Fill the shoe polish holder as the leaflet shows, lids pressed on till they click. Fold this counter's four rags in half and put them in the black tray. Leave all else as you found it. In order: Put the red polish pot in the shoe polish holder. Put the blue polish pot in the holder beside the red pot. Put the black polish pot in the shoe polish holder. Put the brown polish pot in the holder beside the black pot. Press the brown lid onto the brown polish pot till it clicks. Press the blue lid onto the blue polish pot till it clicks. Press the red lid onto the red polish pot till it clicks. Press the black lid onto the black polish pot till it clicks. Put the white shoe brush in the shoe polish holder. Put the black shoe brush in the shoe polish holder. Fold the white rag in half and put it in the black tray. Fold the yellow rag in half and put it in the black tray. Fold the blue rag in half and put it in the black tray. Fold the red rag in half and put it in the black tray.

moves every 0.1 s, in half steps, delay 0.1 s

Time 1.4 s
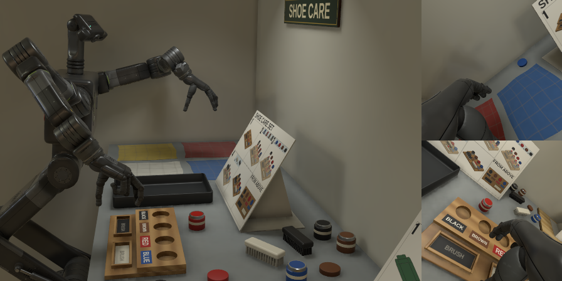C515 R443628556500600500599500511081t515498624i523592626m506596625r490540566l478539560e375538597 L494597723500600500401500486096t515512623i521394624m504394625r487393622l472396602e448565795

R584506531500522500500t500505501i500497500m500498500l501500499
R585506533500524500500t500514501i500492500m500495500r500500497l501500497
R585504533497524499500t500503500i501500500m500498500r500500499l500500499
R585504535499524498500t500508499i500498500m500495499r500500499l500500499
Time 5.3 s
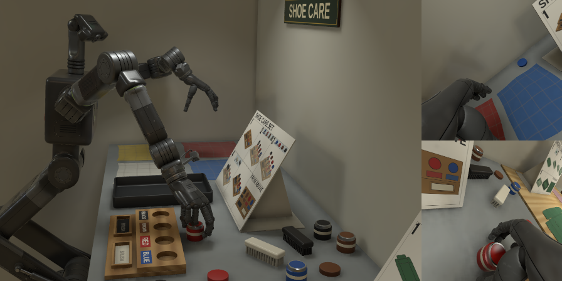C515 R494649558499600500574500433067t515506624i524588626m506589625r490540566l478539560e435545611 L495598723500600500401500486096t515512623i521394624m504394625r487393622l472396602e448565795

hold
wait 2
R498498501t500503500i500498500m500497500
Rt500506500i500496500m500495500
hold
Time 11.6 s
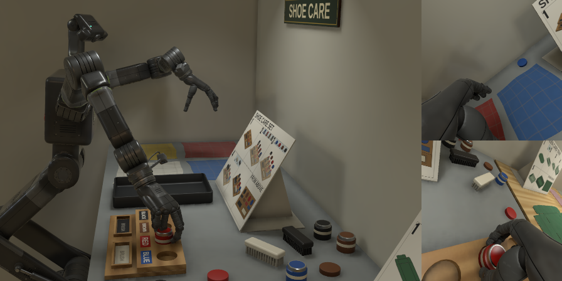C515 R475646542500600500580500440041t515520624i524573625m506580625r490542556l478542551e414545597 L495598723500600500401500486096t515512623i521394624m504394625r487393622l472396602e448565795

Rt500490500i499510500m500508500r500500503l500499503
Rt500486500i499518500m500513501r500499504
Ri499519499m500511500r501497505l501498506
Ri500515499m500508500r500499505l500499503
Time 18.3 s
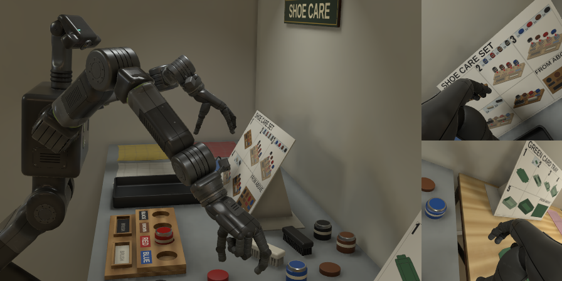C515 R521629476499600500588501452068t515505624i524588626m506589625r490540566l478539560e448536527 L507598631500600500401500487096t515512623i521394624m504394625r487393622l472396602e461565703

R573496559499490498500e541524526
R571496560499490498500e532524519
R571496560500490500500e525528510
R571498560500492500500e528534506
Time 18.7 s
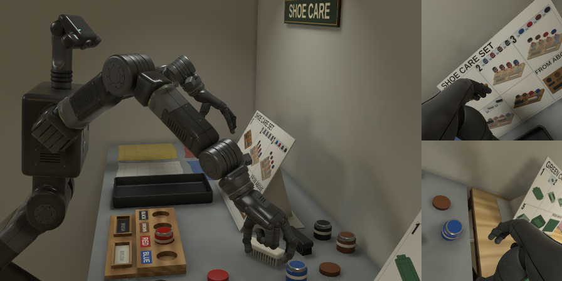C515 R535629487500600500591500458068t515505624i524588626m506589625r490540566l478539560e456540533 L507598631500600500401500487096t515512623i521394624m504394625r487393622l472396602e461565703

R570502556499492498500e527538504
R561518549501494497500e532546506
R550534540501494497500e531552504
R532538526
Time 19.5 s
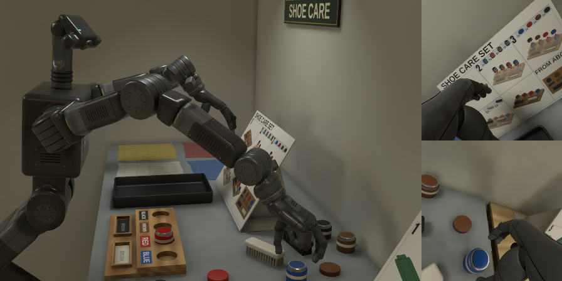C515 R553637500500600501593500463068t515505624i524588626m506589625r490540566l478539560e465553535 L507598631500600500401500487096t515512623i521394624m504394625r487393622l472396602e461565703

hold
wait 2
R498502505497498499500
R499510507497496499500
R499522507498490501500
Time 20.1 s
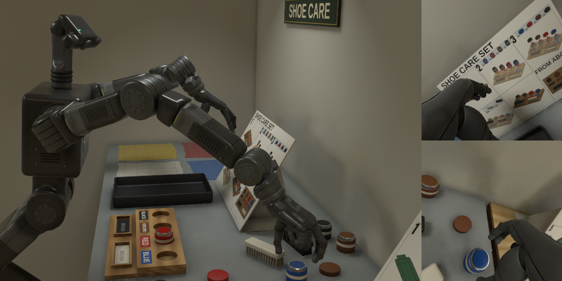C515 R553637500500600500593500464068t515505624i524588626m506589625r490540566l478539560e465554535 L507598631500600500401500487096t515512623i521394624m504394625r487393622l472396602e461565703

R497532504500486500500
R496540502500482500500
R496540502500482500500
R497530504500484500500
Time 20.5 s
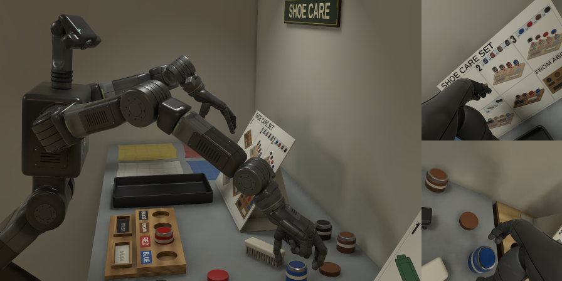C515 R553643501500600500596500472068t515505624i524588626m506589625r490540566l478539560e465558532 L507598631500600500401500487096t515512623i521394624m504394625r487393622l472396602e461565703

R499518503
R496506502499496498500
hold
R496496502
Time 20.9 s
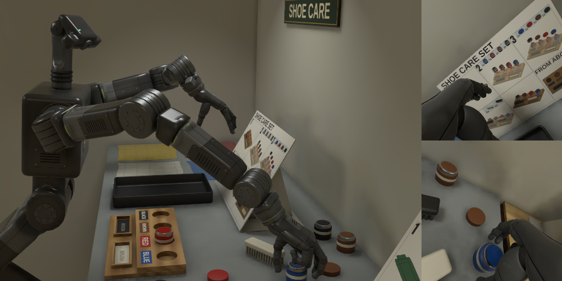C515 R553648501500600500598500479068t515505624i524588626m506589625r490540566l478539560e465562529 L507598631500600500401500487096t515512623i521394624m504394625r487393622l472396602e461565703

hold
hold
Rt500505500i500497499m500495500
hold
Rt500505500i500496500m500495500
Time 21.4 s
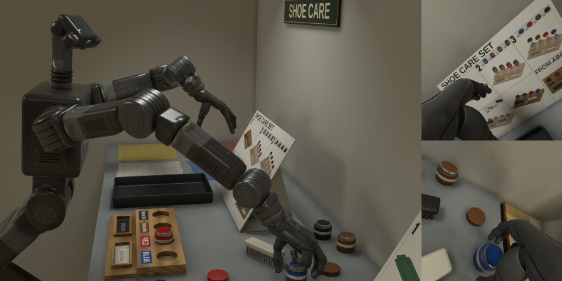C515 R553648501500600499598500479063t515507624i524586625m506586625r490540566l478539560e465562529 L507598631500600500401500487096t515512623i521394624m504394625r487393622l472396602e461565703

Rt500505500i500494500m500495500
Rm500495500
Rt500504500i500495500m500495500
Rt500504500i500495500m500495500
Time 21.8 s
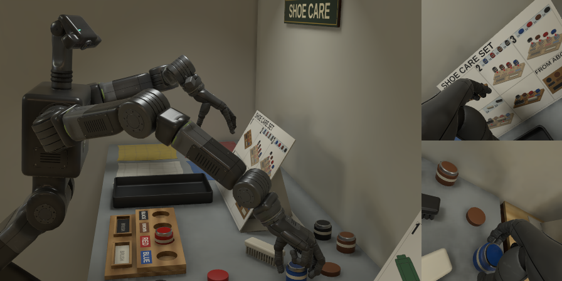C515 R553648501500600499598500479052t515513624i524580625m506580625r490540566l478539560e465562529 L507598631500600500401500487096t515512623i521394624m504394625r487393622l472396602e461565703

Rt500504500i500495500m500495500
Rt500504500i500495500m500495500
Rt500504500i500495500m500495500
Rt500499500i500499500m500501500
Rt501514498i499495499m500495498r500500499l500500499
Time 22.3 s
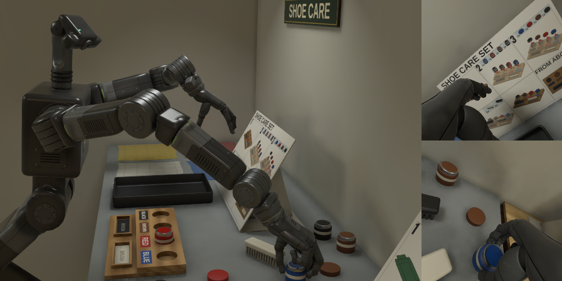C515 R553648501500600499598500479043t515516624i524574625m506575625r490540566l478539560e465562529 L507598631500600500401500487096t515512623i521394624m504394625r487393622l472396602e461565703

Rt502528494i498489498m500488496r500500497l501500497
Rt503538488i498483496m500482494
Rt503535489r500500497l501501497
Rt504536488i498480495m500480494r500500497l501501497
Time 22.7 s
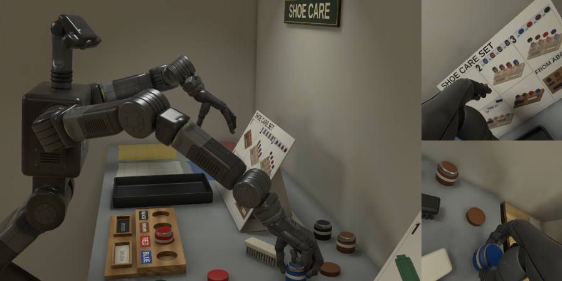C515 R553648501500600499598500479040t515519624i524574625m506574625r490540564l479539557e465562529 L507598631500600500401500487096t515512623i521394624m504394625r487393622l472396602e461565703

hold
Rr500500497l500500498
hold
Rr500501497l500500498
R496486502 L497494504
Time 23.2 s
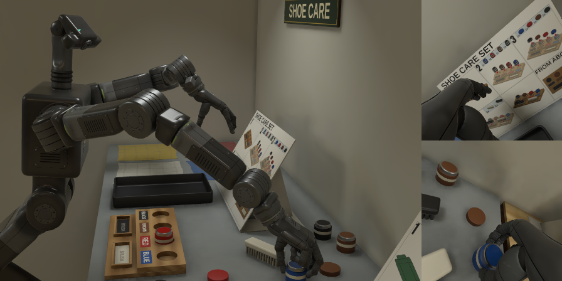C515 R553648501500600499598500479040t515519624i524573625m507574625r490540560l479540554e465562529 L507598631500600500401500487096t515512623i521394624m504394625r487393622l472396602e461565703

R493474499 L496488505
R476462497m499481493r499501498l500501499 L494480510
R453458493 L491474514
R431458488 L489470514
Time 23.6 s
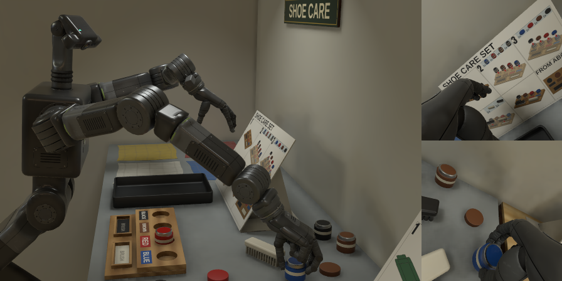C515 R550644501500600499598500479039t515519624i524573625m506574625r490541557l479541552e461556527 L507596632500600500401500487096t515512623i521394624m504394625r487393622l472396602e460564704

R421462487r500502499l500501499 L488470515
R417472496501498502500 L489470514
R416480507 L490468516
R416488521 L492468515e482458509
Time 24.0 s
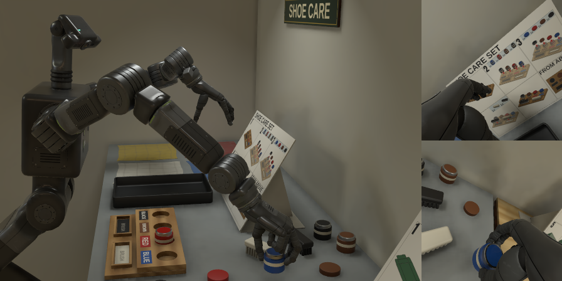C515 R538638499501600499598499479039t515519624i524573625m506574625r490543556l478542551e453546524 L505591634500600500401500487096t515512623i521394624m504394625r487393622l472396602e459562705

R415490528500500500500 L491468518
R415492531 L490468516
R415492532 L490468516
R415494532 L492468515
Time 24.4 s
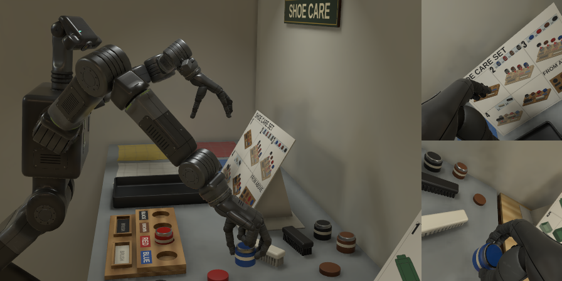C515 R520637504501600500598499479039t515519624i524573625m506574625r490543556l478542551e440534522 L504584637500600500401500487096t515512623i521394624m504394625r487393622l472396602e456555708

R415494532 L492468515
R415494531 L489468514
R415494531 L490468516
R415494532e446474492 L490468516
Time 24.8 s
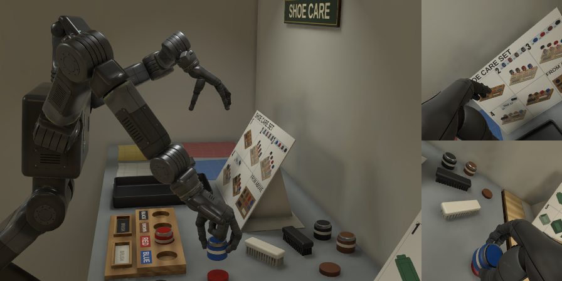C515 R506636509501600500598499479039t515519624i524573625m506574625r490543556l478542551e432528523 L503579639500600500401500487096t515512623i521394624m504394625r487393622l472396602e455554709

R415494532 L490470516
R415494532 L490470516
R417498531 L490470516
R427502529 L492470515
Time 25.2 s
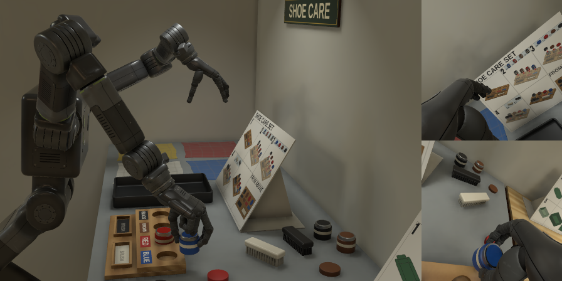C515 R489636515501600500598499479039t515519624i524573625m506574625r490543556l478542551e421524521 L501574642500600500401500487096t515512623i521394624m504394625r487393622l472396602e453551711

R438508523 L491472514
R460516514 L494478510e490482503
R481520507 L495484507e488480504
R495516503 Le490484503
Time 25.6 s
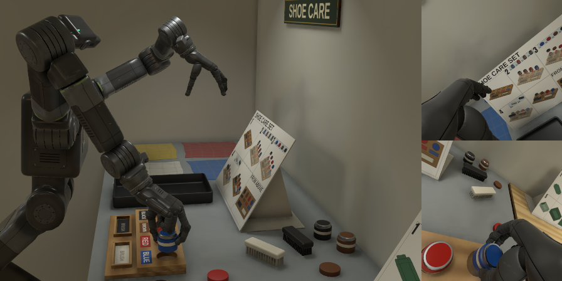C515 R477638520501600500598499479039t515519624i524573625m506574625r490543556l478542551e413523519 L500569645500600500401500487096t515512623i521394624m504394625r487393622l472396602e452549712

hold
R501498502 L500498504
hold
hold
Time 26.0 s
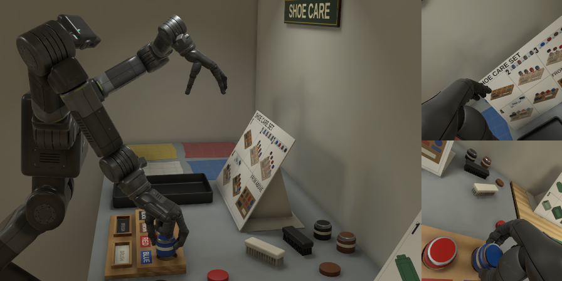C515 R477640520500600500598500479039t515519624i524573625m506574625r490543556l478542551e414524518 L500568645500600500401500487096t515512623i521394624m504394625r487393622l472396602e450547712

hold
hold
L496496502
hold
hold
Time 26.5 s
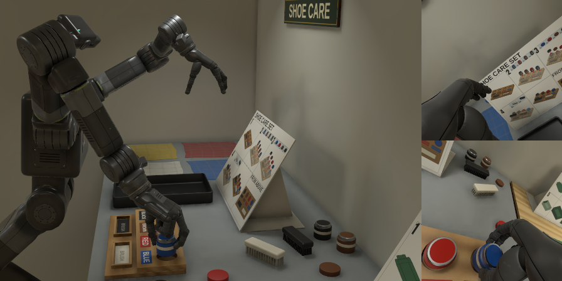C515 R477640520500600500598500479039t515519624i524573625m506574625r490543556l478542551e415524518 L500568645500600500401500487096t515512623i521394624m504394625r487393622l472396602e450547712

hold
R498498501
R500502500
R500506500
R500510500
R498512501
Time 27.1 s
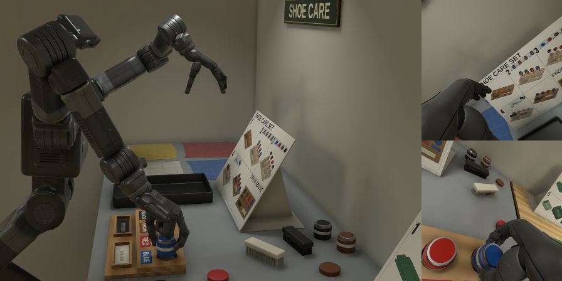C515 R477641520500600500598500479039t515519624i524573625m506574625r490543556l478542551e415525517 L500567645500600500401500487096t515512623i521394624m504394625r487393622l472396602e450546712

R498514501
R498512501
R499512503
R499508503
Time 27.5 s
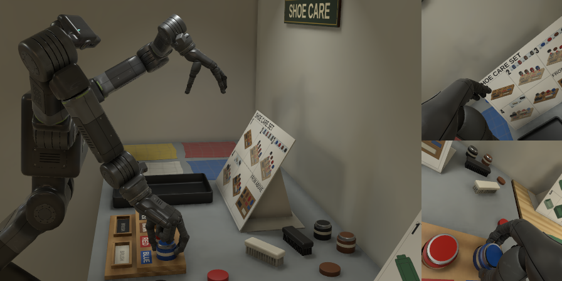C515 R477644519500600500598500479039t515519624i524573625m506574625r490543556l478542551e416528515 L500567645500600500401500487096t515512623i521394624m504394625r487393622l472396602e450546712

R499504503
hold
hold
R498498501t502528493i498486497m500486496
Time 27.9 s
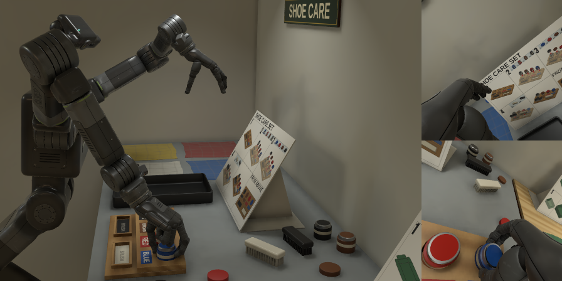C515 R477645519500600500598500479039t515519624i524573625m506574625r490543556l478542551e417529514 L500567645500600500401500487096t515512623i521394624m504394625r487393622l472396602e450546712

Rt500510498i499495499m500495499
Rt500499500i500501500m500501500
Rt500499500i500501500m500501500
Rt500499500i500502500m500502500
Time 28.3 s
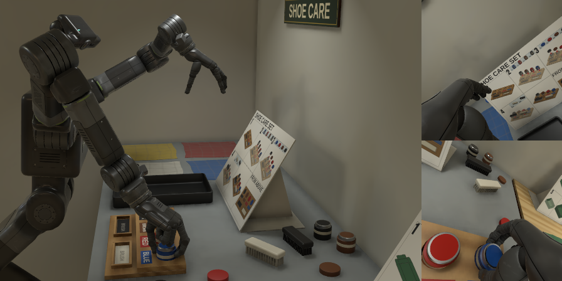C515 R477645519500600500598500479042t515517624i524574625m506575625r490543556l478542551e417529514 L500567645500600500401500487096t515512623i521394624m504394625r487393622l472396602e450546712

Rt500499500i500502500m500502500
Rt500495500i500506500m500505500r500499501l500499501
Rt500490500i500510500m500510500r500500503
Rt500489500i500512500m500511500r500499504l501498505
Rt500493500i500507500r500498507l501499503
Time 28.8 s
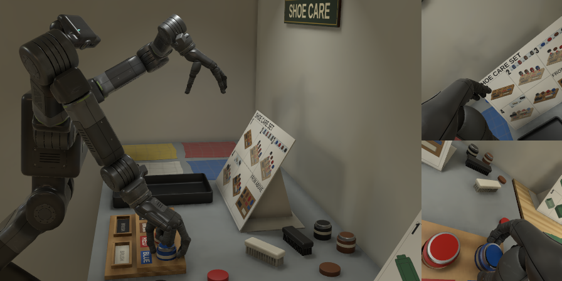C515 R477645519500600500598500479054t515511625i524581625m506581626r490543557l478541552e417529514 L500567645500600500401500487096t515512623i521394624m504394625r487393622l472396602e450546712

Rt500498500m500503500l500499503
Rr500500503l500499504
Rr500500502
Rr500500502l501500503
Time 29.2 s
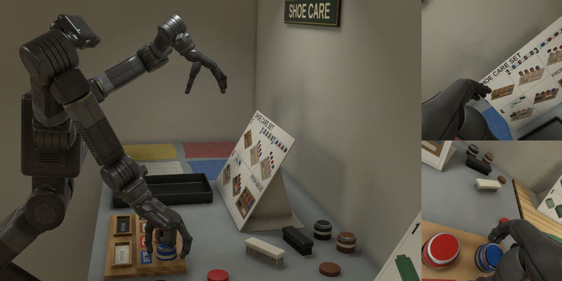C515 R477645519500600500598500479068t515505625i524588625m506588626r490541564l478539556e417529514 L500567645500600500401500487096t515512623i521394624m504394625r487393622l472396602e450546712

hold
Rr500499501
Rl500500501
hold
R499494503
R499484503
R499468503
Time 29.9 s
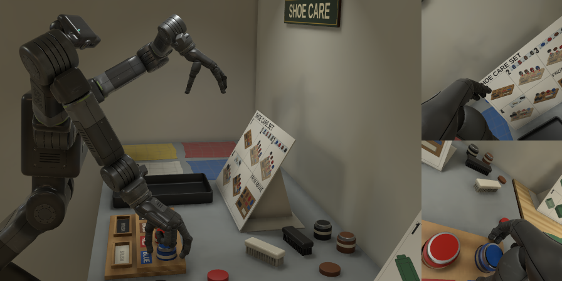C515 R477645519500600500598500479068t515505625i524588625m506588626r490540566l479539560e417529514 L500567645500600500401500487096t515512623i521394624m504394625r487393622l472396602e450546712

R496450502
R498436501
R498430501
R498440501
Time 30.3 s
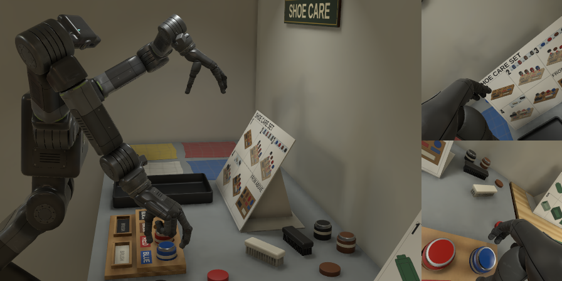C515 R477637519500600500598500480068t515505625i524588625m506588626r490540566l479539560e413522519 L500567645500600500401500487096t515512623i521394624m504394625r487393622l472396602e450546712

R498456501e474476524
R498474501e480490510
Re489498501
hold
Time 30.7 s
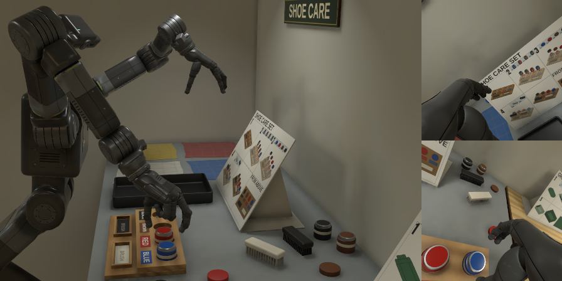C515 R477628519500600500598500479068t515505625i524588625m506588626r490540566l479539560e408517525 L500567645500600500401500487096t515512623i521394624m504394625r487393622l472396602e450546712

hold
hold
R501496502
R506494503499500498500
R516490505498500492500
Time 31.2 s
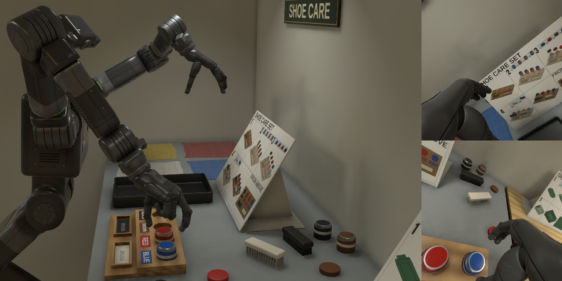C515 R477628519500600500598500479068t515505625i524588625m506588626r490540566l479539560e407517525 L500567645500600500401500487096t515512623i521394624m504394625r487393622l472396602e450546712

R528484506500500487500e484520472
R540478508499500480500e474530459
R549470508499500476500e473538451
R555464510496502475500e472544447
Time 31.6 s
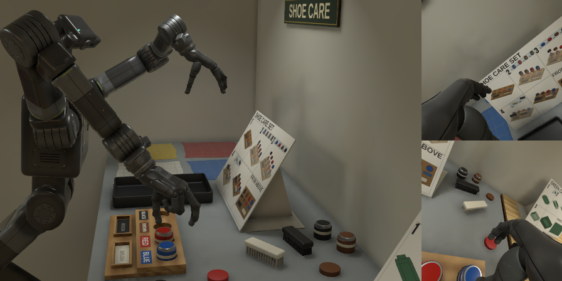C515 R484625520510600499597490479068t515505625i524588625m506588626r490540566l479539560e405520521 L500567645500600500401500487096t515512623i521394624m504394625r487393622l472396602e450547712

R557456511496502475500e471556440
R557452514497504477500e471568436
R551448516499504480500e475578434
R545448522500504487500e482588435
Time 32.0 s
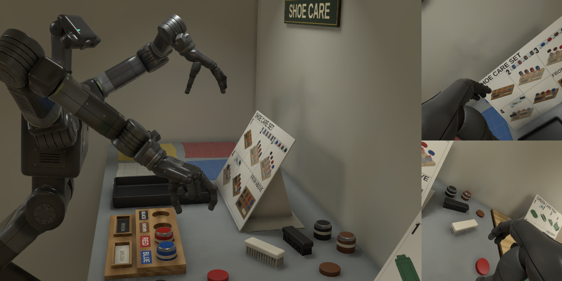C515 R496617522525597497594474478068t515505625i524588625m506588626r490540566l479539560e400529511 L500567645500600500401500487096t515512623i521394624m504394625r487393622l472396602e450547712

R534450527501500493500e489598436
R524460533503494501500e499606442
R514476536503488510500e511614447
R509500538502478517500e527620457
